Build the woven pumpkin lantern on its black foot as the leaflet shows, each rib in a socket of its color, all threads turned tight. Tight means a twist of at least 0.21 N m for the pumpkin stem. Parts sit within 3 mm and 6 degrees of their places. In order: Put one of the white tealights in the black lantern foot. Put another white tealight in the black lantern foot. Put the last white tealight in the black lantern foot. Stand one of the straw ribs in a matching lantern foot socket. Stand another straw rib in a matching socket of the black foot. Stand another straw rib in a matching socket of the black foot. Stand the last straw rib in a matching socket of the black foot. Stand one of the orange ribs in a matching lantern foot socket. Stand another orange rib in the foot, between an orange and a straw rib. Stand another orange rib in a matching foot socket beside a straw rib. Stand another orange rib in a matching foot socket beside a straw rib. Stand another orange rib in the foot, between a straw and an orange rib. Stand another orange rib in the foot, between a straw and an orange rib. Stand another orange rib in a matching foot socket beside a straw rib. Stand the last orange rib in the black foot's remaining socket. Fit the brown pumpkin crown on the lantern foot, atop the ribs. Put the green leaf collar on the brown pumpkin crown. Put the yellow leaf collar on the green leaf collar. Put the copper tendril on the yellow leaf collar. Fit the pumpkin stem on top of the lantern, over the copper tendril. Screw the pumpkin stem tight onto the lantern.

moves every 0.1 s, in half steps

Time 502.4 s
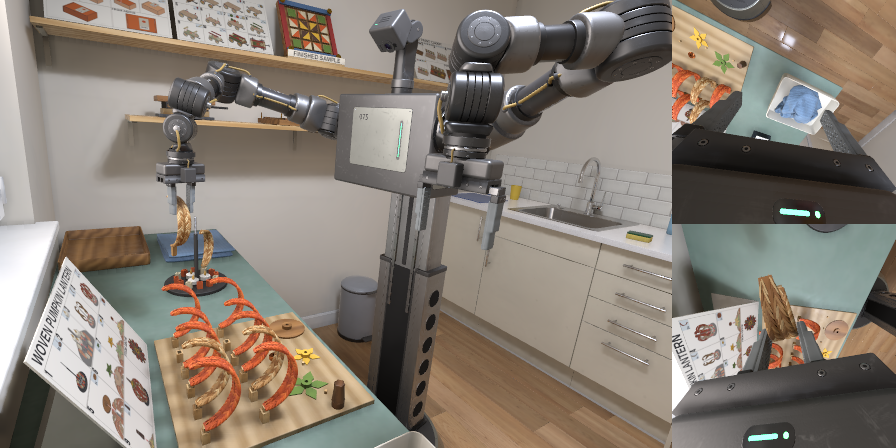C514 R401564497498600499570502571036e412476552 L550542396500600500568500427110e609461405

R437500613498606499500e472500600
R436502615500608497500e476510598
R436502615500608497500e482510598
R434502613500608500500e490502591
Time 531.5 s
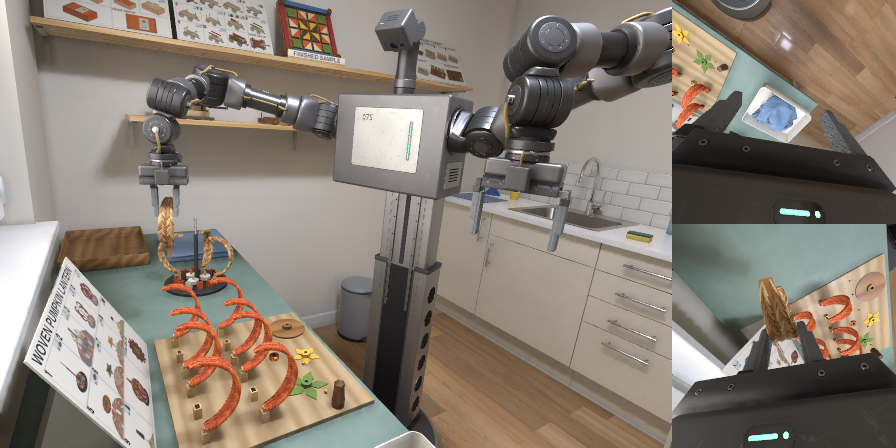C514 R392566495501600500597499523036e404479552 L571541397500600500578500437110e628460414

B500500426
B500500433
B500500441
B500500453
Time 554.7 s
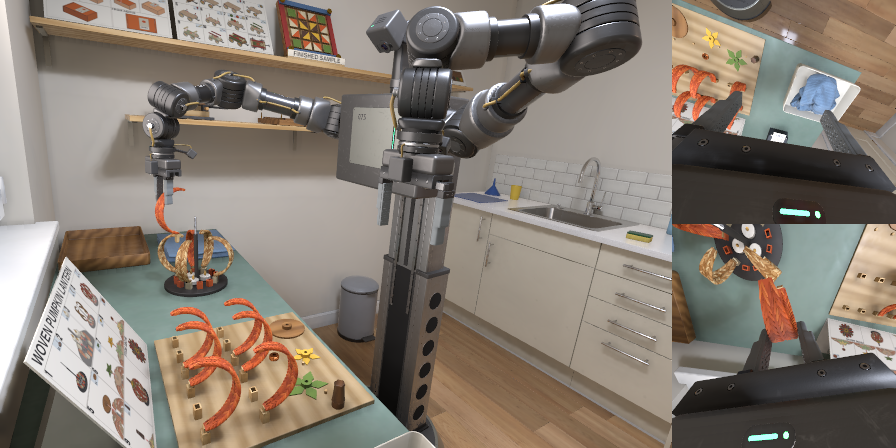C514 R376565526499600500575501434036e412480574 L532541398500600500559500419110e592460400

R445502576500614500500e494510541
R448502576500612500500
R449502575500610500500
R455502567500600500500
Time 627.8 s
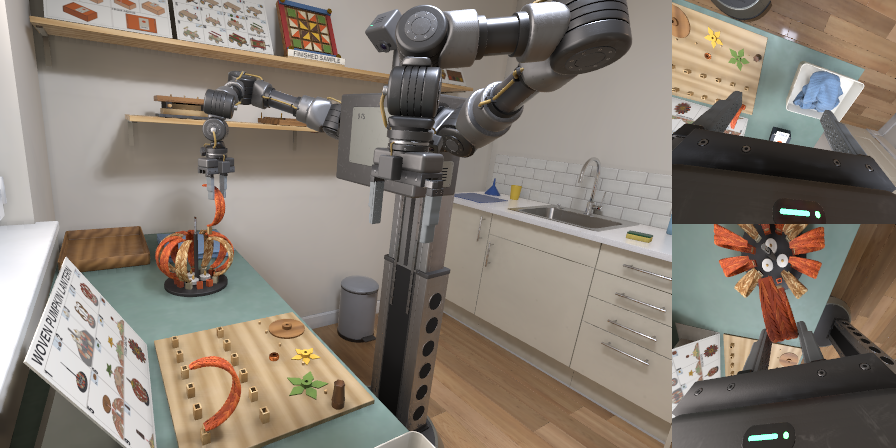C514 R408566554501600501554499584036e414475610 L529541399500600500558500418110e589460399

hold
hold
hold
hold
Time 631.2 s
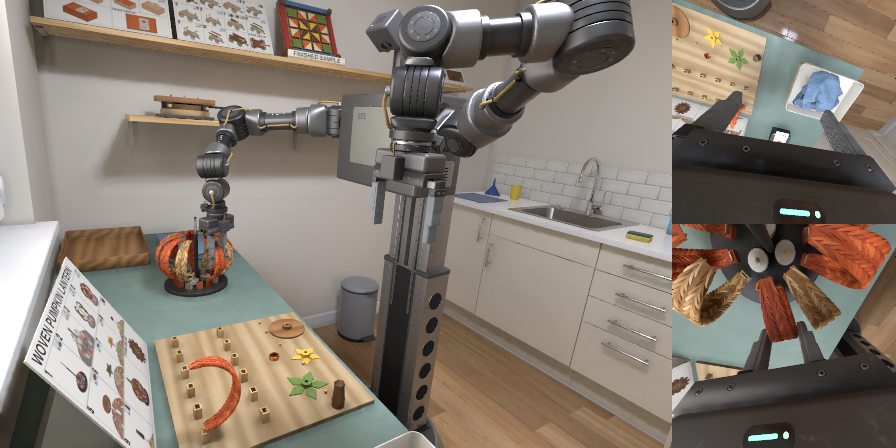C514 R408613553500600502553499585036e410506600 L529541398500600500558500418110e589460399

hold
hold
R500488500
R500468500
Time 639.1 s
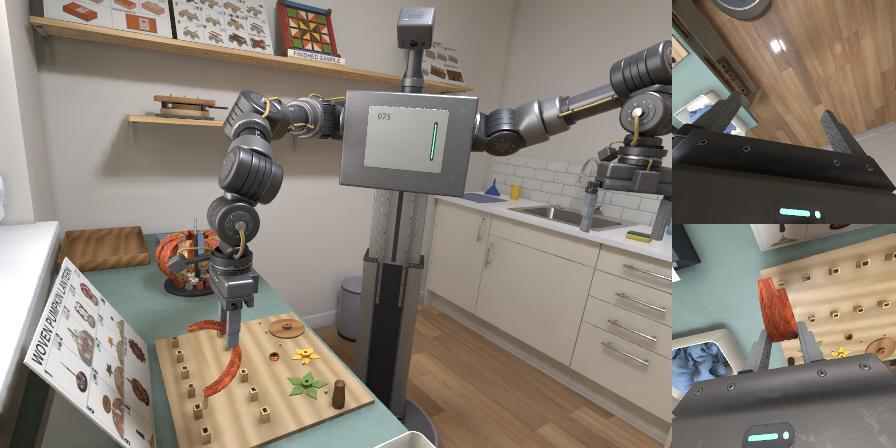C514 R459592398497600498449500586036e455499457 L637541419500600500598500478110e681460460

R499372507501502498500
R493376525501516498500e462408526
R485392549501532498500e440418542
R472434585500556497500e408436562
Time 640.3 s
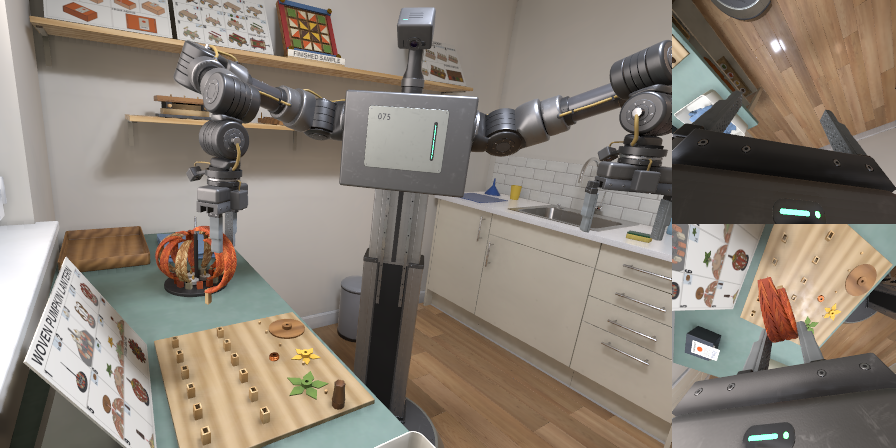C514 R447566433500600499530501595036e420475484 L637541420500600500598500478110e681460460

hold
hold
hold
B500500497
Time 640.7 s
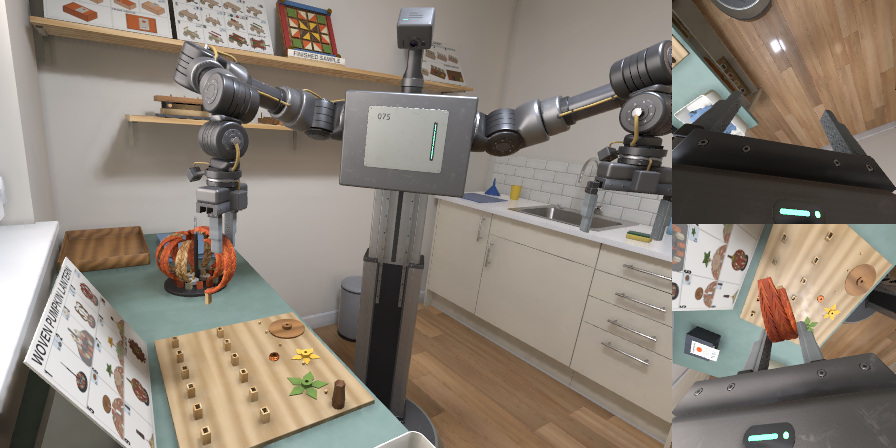C514 R447566433500600499530501595036e420475484 L637541420500600500598500478110e681460460

B500500490
B500500478
B500500465
R495500503 L494498501 B500500453
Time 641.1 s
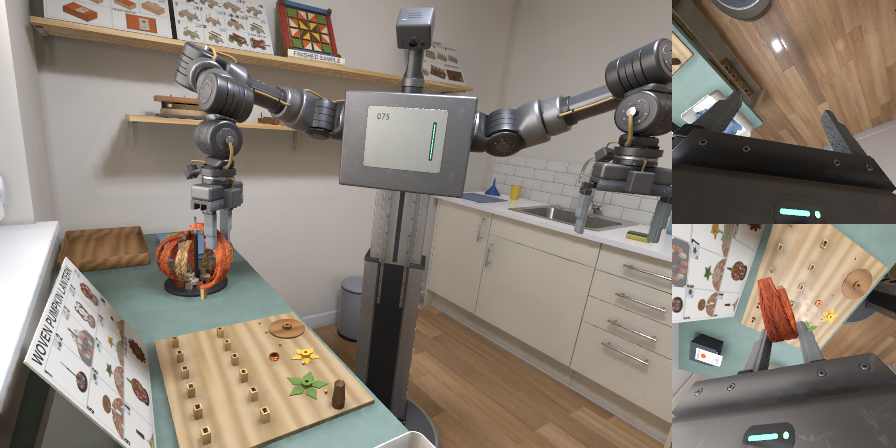C514 R443566437500600499534501594036e417475491 L632541416500600500597500474110e676460453

L493498499 B500500443
B500500434
R499500502500502500500 B500500427
R499500502 B500500422
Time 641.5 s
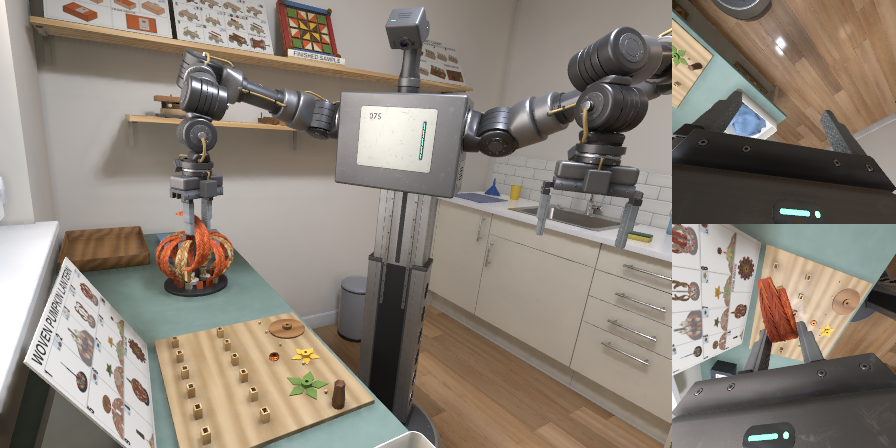C514 R425566458500600499549501587036e408475518 L608541405500600500591500458110e656460433

L499500502 B500500421
B500500417
L499498502 B500500418
B500500418
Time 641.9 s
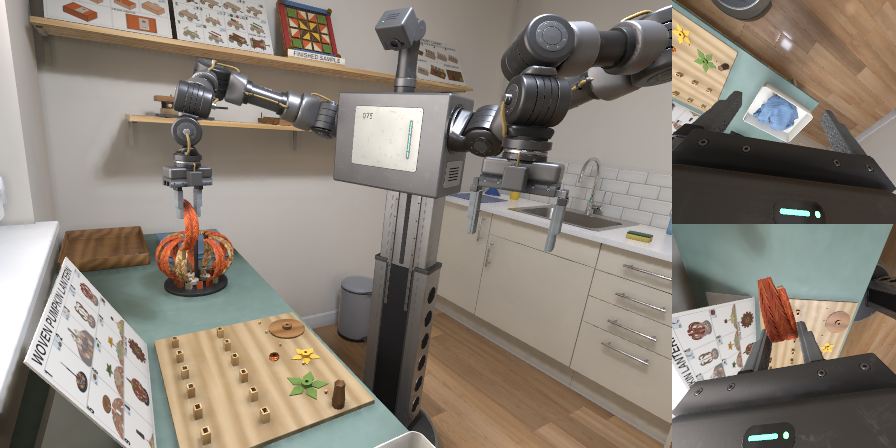C514 R408566491499600499568501573036e405475553 L574541397500600500579500439110e627460412

B500500425
B500500429
B500500439
B500500446
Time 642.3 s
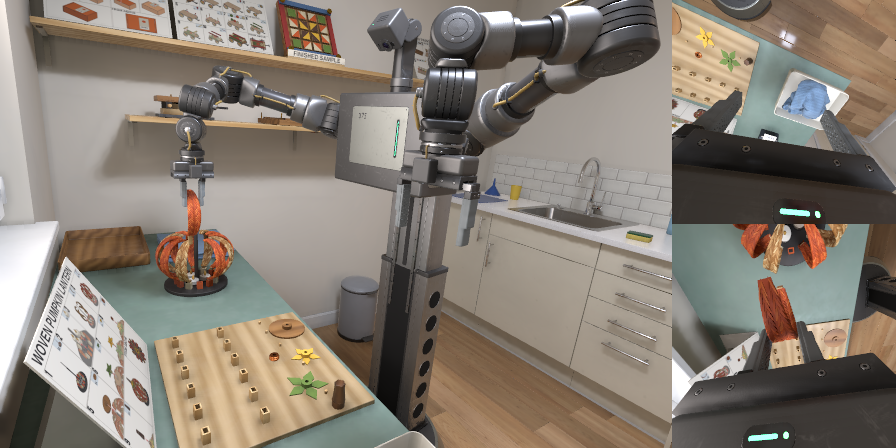C514 R398566527499600499583501555036e409475583 L538541397500600500563500422110e598460401

B500500456
R501500498 L504500498 B500500468
R502500497 B500500480
hold
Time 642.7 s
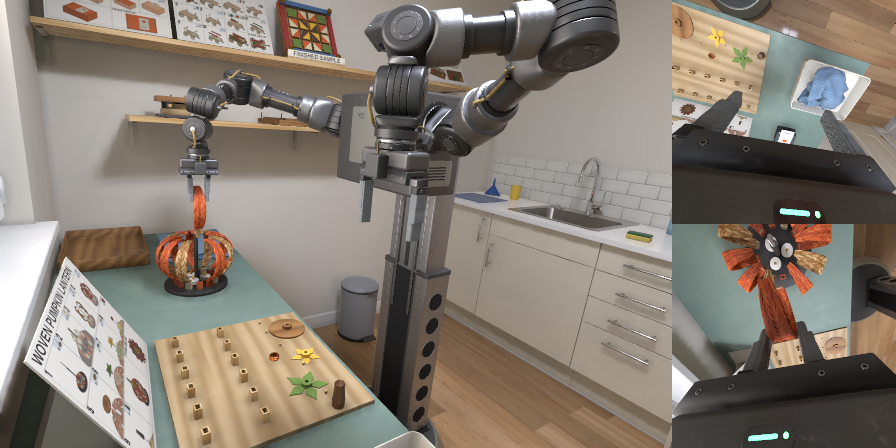C514 R397566543499600499589501546036e413475598 L523541400500600500555500416110e583460397

R502498494 L504502498
R501498496 L504502498
R501498498500498500500
hold
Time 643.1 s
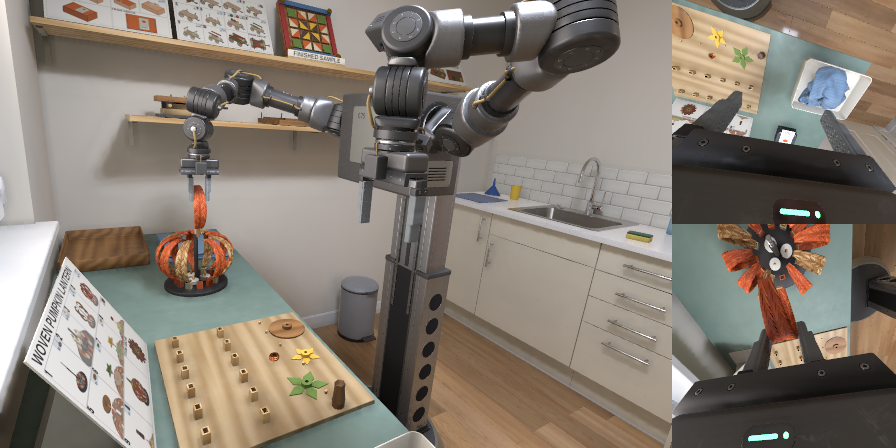C514 R398566542499600500588501547036e414475598 L523541399500600500554500416110e583460397

hold
R498520509
R497542510501502498500
R498570509
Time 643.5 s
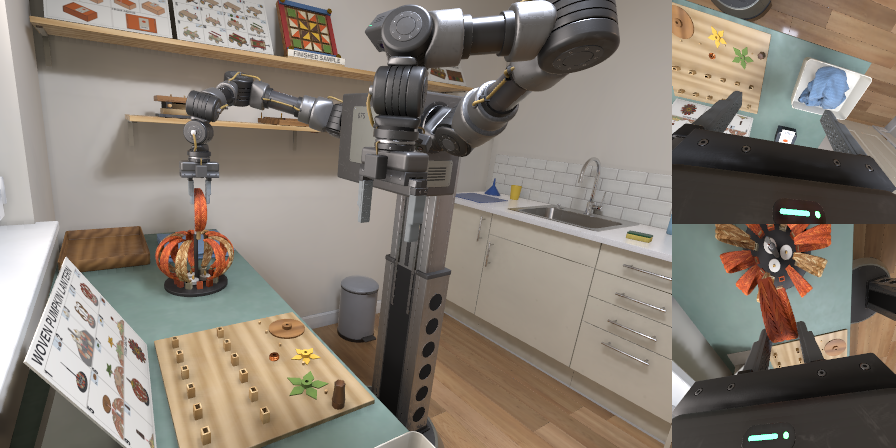C514 R397570543500600500588500547036e413478598 L523541399500600500554500416110e583460397

R498590503
R499602502
R502600501e492558484
R502590501
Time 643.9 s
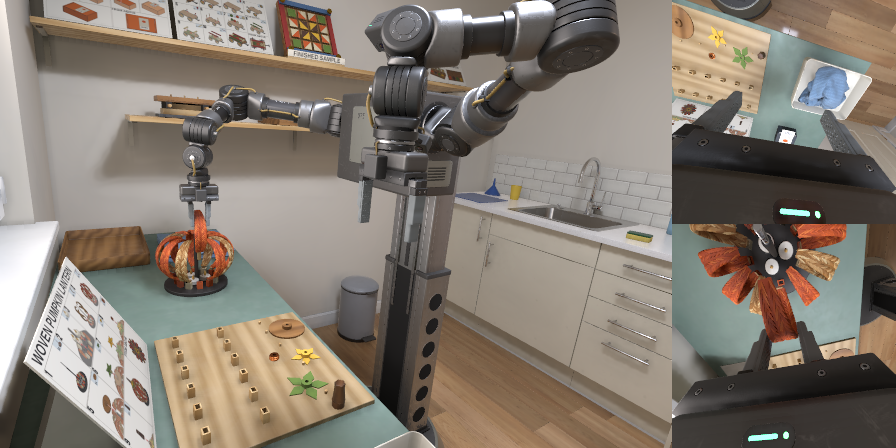C514 R397589544500600500589500546036e411490595 L523541399500600500554500416110e583460397

R502576501
R502558501
R500544500
R500528500
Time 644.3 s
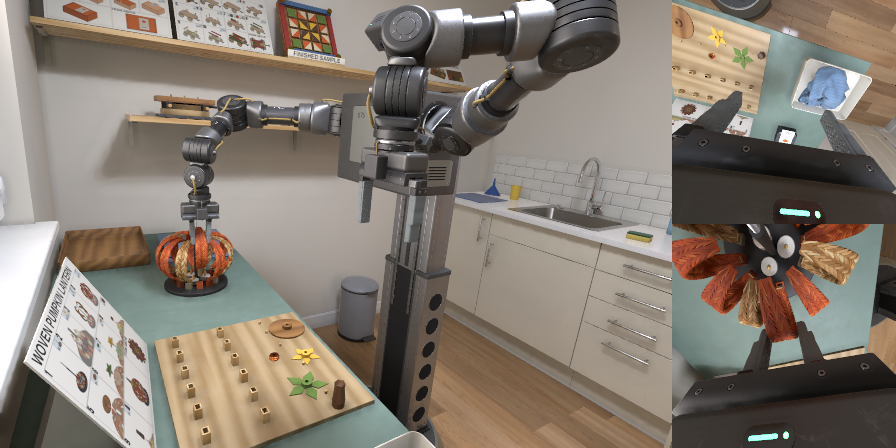C514 R397602544500600500589500546036e411498593 L523541399500600500554500416110e583460397

R500516500
hold
R500502500
hold
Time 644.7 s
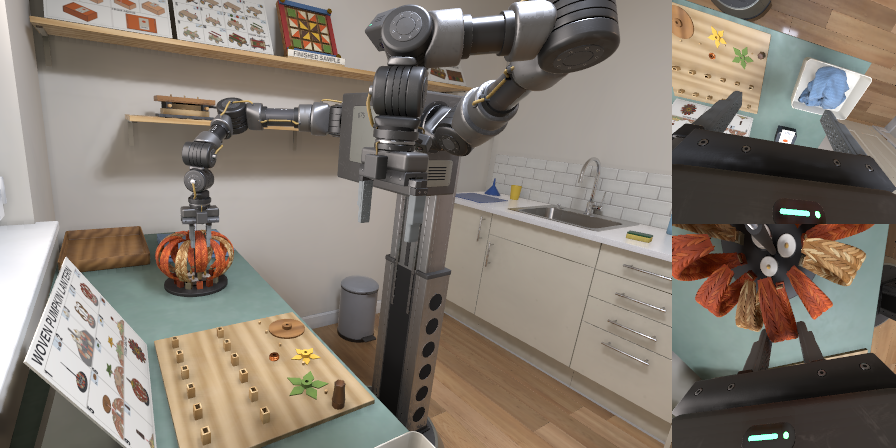C514 R397604544500600500589500546036e411500592 L523541399500600500554500416110e583460397

hold
R500506500
R500512500
R502514501
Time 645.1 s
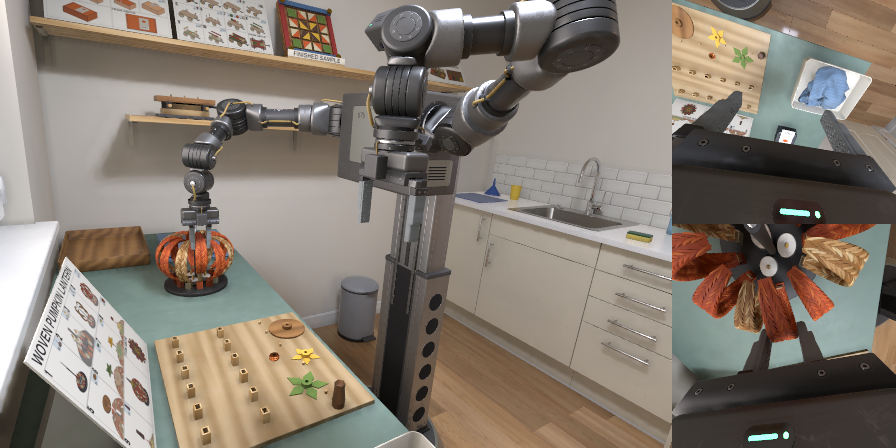C514 R397606544500600500589500546036e411501592 L523541399500600500554500416110e583460397

R500514500
R500518500
R502522501
R502528501
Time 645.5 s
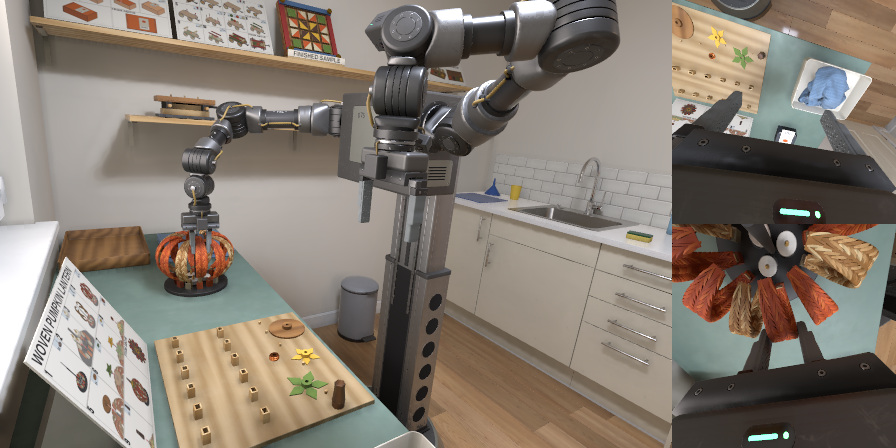C514 R397610544500600500589500546036e411503591 L523541399500600500554500416110e583460397

R499528502
R500520500
R500506500
hold
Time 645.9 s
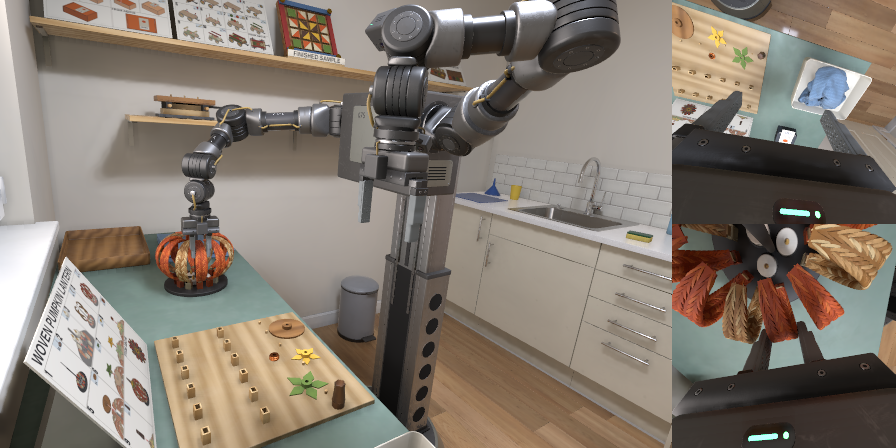C514 R397613544500600500589500546036e411506590 L524541399500600500554500416110e583460397

hold
R499502502498500499510
R499502502498500499504
hold
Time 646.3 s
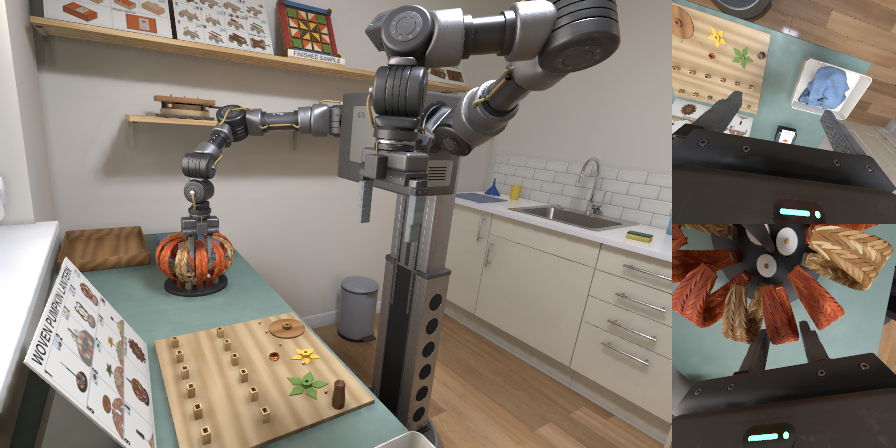C514 R397613544500600499589500546046e411506591 L523541399500600500554500416110e583460397

hold
hold
hold
R502496501
R502478501e497480500
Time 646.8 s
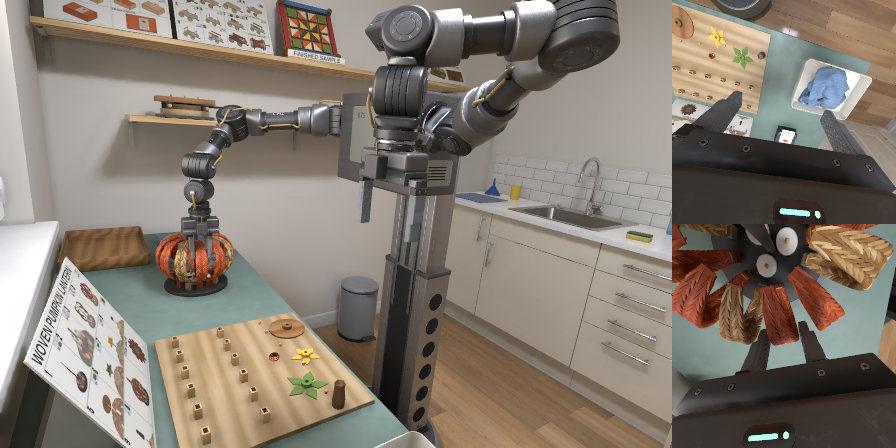C514 R397613544500600499589500546040e411506591 L523541399500600500554500416110e583460397

R500458500
R501434498500498500500
R509426495
R541444474500492500500
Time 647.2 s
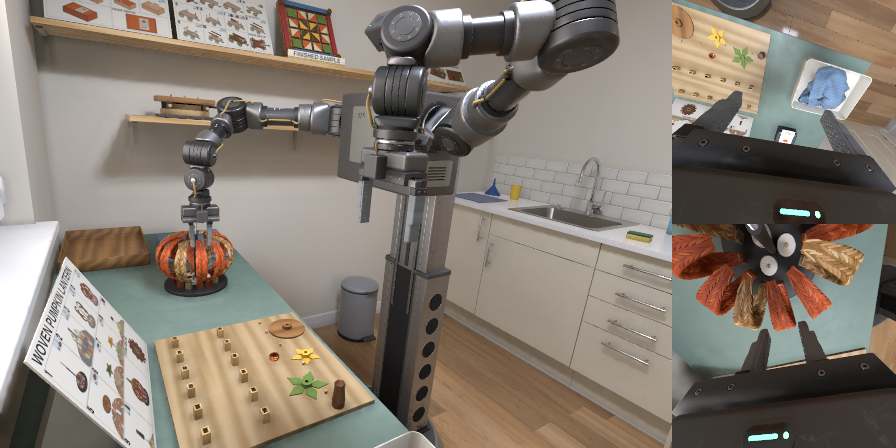C514 R397604544500600499588500547040e411498593 L523541399500600500554500416110e583460397

R575480452502486501503
R598512437503480500500e501508437
R603532431501478498500e505520422
R604540432500480500500e509530421
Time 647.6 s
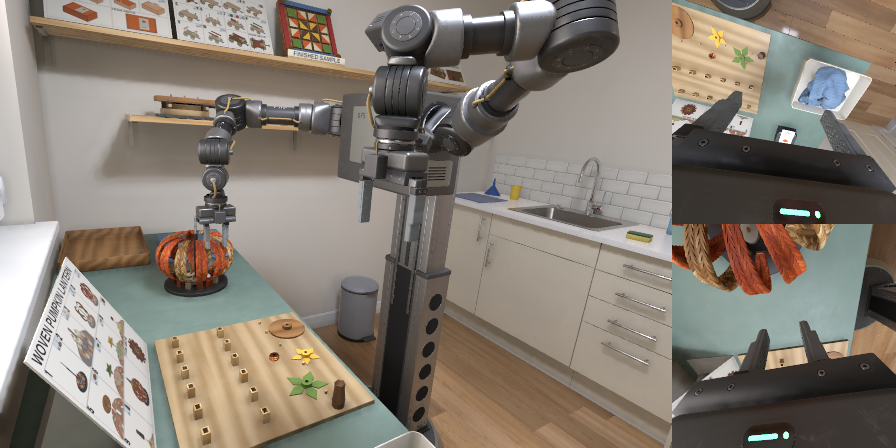C514 R415602532500600500582500557043e411498583 L523541399500600500554500416110e583460397

R606540433500480500500e515538413
R606540433500480500500e520536409
R604540432498480499500
R605542435500480500500
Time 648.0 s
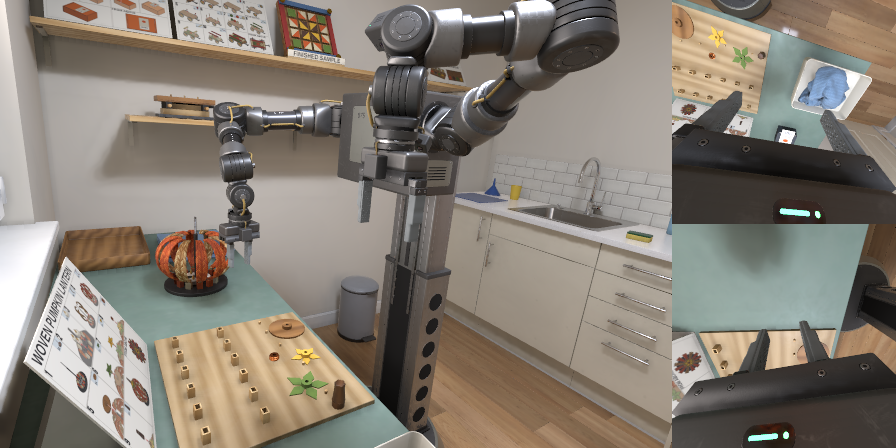C514 R437610519500600500573500568043e416506564 L523541400500600500554500416110e583460397

R607540431500478500500
R604540432500478500500
R602540435500480500500e557542408
R597536438498482499500e561534413
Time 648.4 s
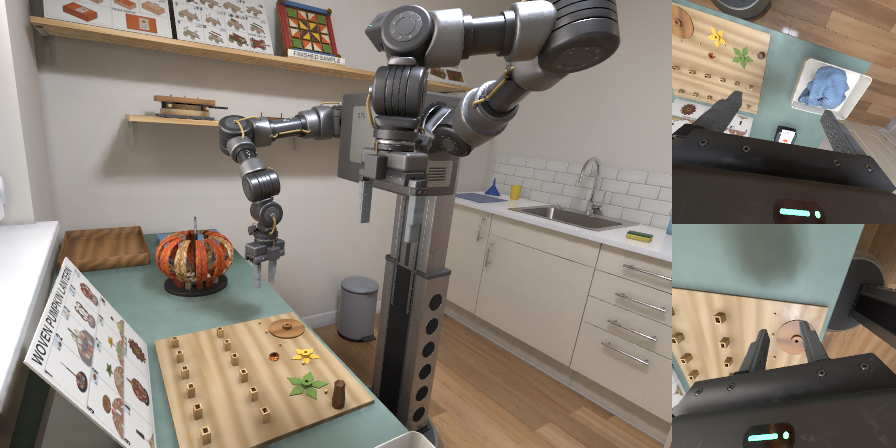C514 R456617507500600500563500578043e426515544 L523541399500600500554500416110e583460397

R590534444498482499500
R570526456500486500500
R546518470500490500500
R524510486
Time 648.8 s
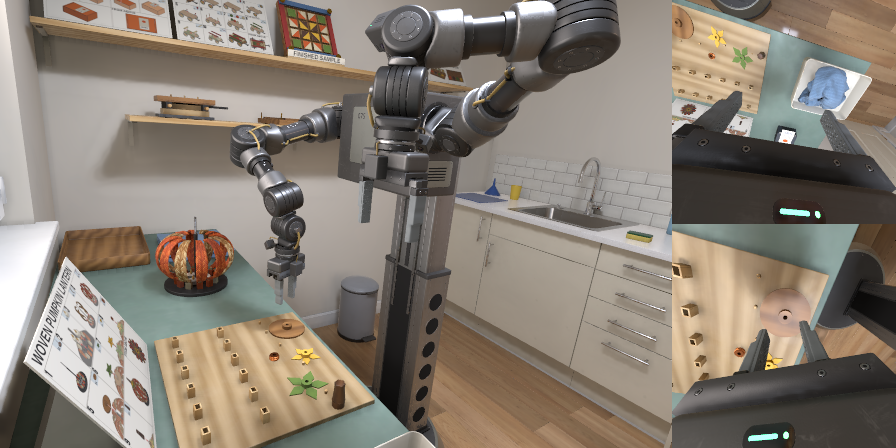C514 R474624496500600500554500584043e437521532 L524541399500600500554500416110e583460397

R508502496
R500500500
hold
R500502500
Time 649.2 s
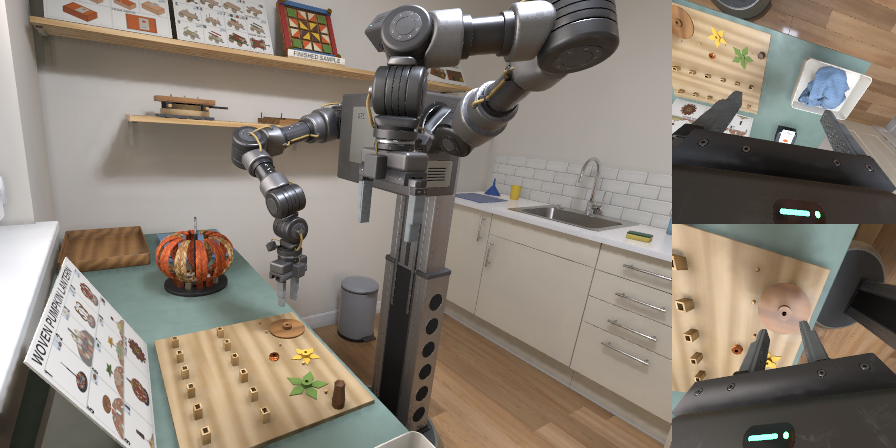C514 R475625495500600500553500585043e438522531 L523541400500600500554500416110e583460397

R500516500
R502534501
R502556501
R500566500
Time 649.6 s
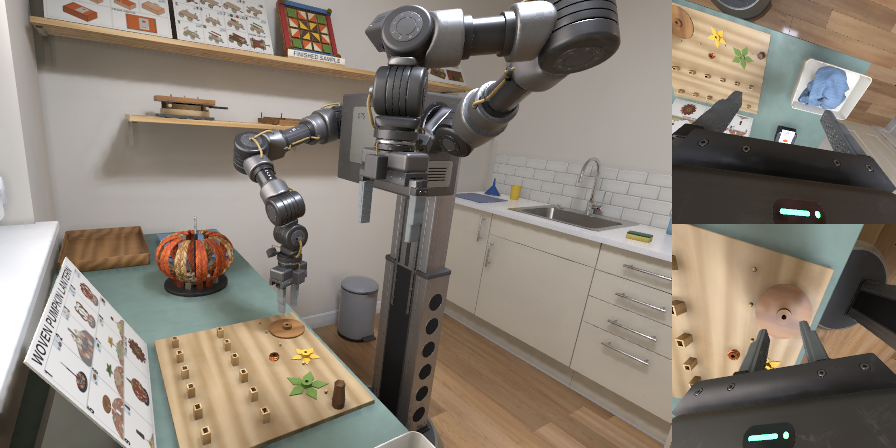C514 R475631495500600500553500585043e440526531 L523541399500600500554500416110e583460397

R500562500
R500552500
R500540500e514536508
R502532501e511532509
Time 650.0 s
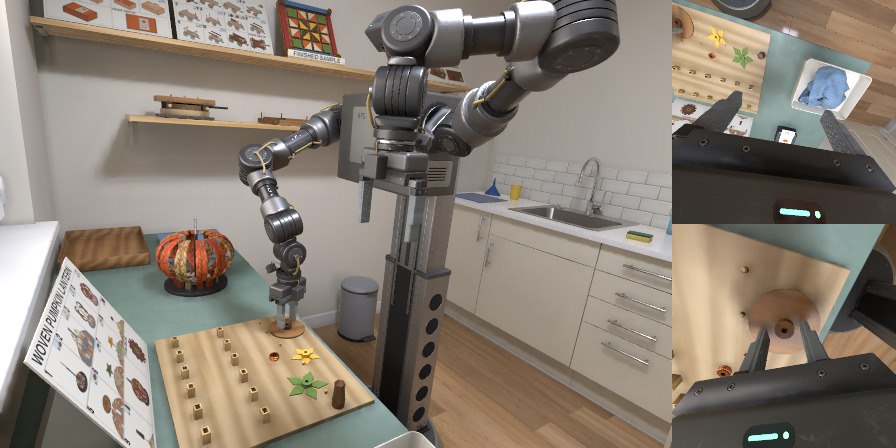C514 R475642495501600500553499585043e444535532 L523541399500600500554500416110e583460397

Re505520507
R500506500
hold
R500500500500500500460
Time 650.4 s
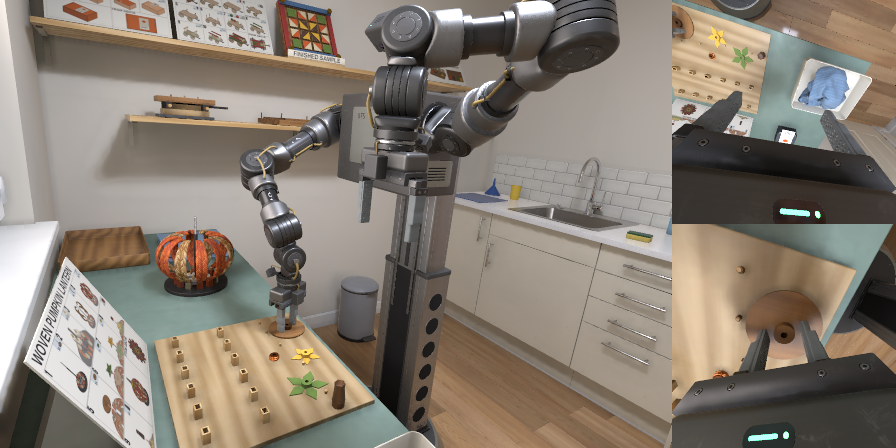C514 R475645495500600500553500585043e444538533 L523541399500600500554500416110e583460397

R500500500500500500460
R500500500500500500460
R500500503500500500470
hold
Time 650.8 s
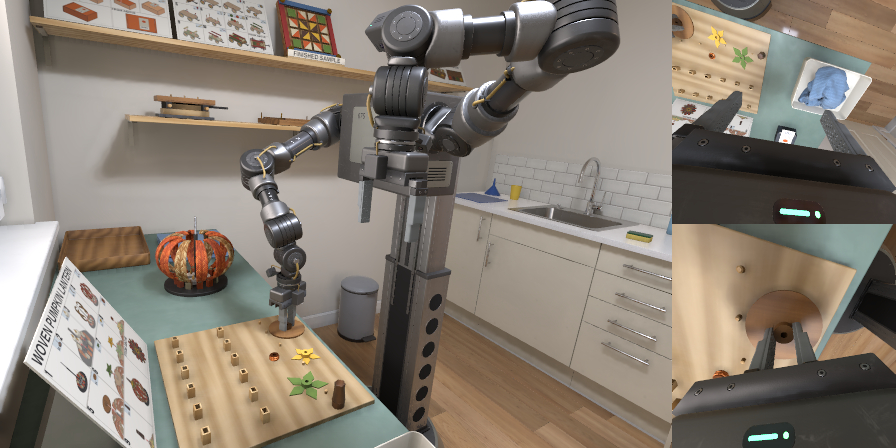C514 R475645495500600500553500585025e444538533 L523541399500600500554500416110e583460397

hold
R500500500
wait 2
R500478500
R500454500
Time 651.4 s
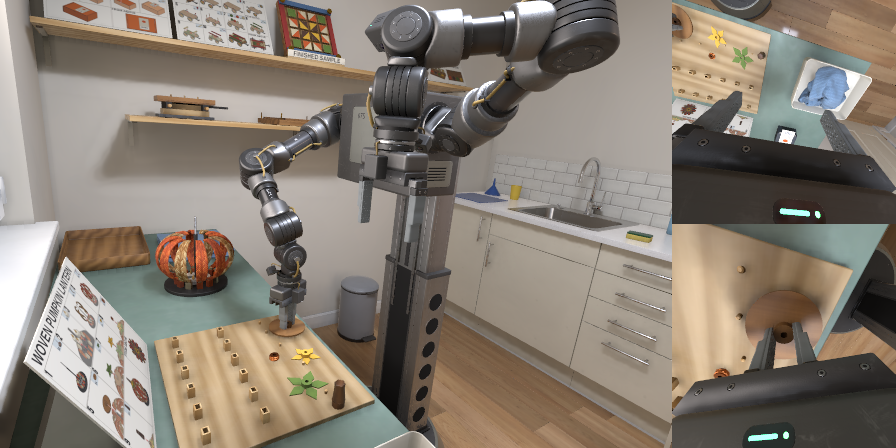C514 R475642495500600500553500585025e444537533 L523541399500600500554500416110e583460397

R497422500
R492402507500502500500
R466394521500510500500
R437400542500518500500e435422548
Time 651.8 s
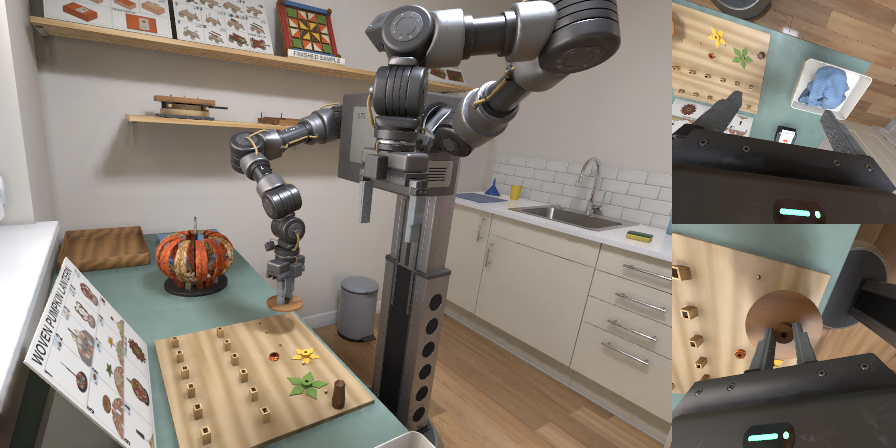C514 R471623498500600499557501582025e436525535 L524541399500600500554500416110e583460397

R412416558501526498500e428428573
R399432568501528498500e430438590
R392444573501530498500e437448600
R393442571500530500500e444444604
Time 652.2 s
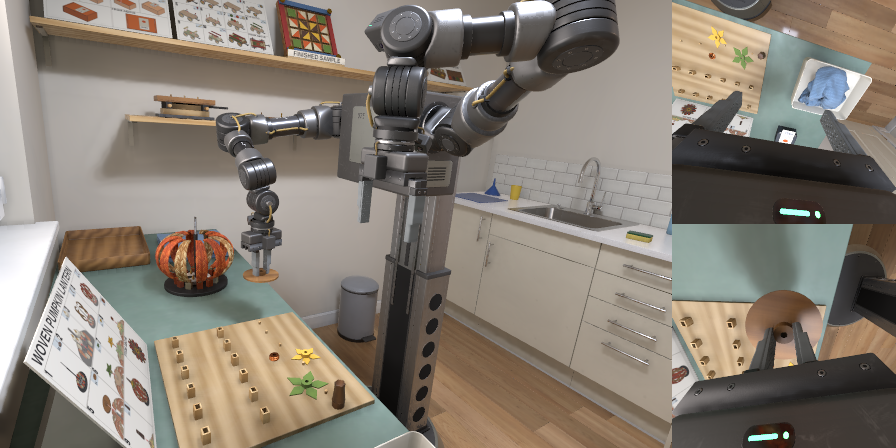C514 R450609511500600499572500569025e421512553 L523541399500600500554500416110e583460397

R393440571500530500500
R394442570502530501500
R394444570503530500500
R393442571500530500500
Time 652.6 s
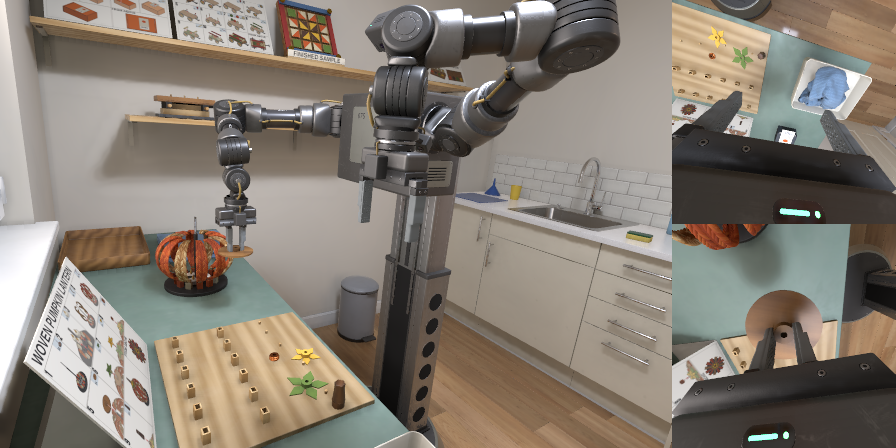C514 R428597525500600500585500553025e413501574 L523541399500600500554500416110e583460397

R394442570500530500500
R394442570500530500500e496454583
R394442570500530500500e500456578
R397442569500530500500e504460566
